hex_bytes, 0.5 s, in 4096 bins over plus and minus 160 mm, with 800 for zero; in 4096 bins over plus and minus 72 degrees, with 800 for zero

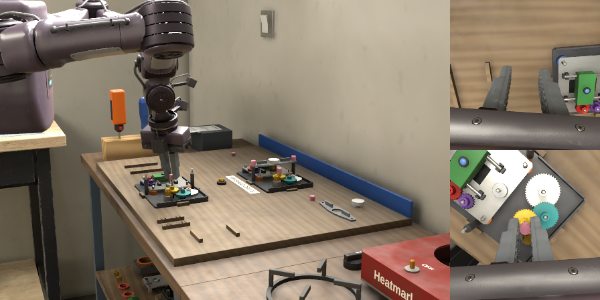R -132 400 1408, 10 97 24, 92 0 -38, 12. L -152 363 1619, 15 99 3, 24 -1 -97, 30. Base. Camera 487, 0 24 97, 100 1 0

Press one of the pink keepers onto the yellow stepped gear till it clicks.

7EB80285A800800800FFF800800800800800800B98800800800
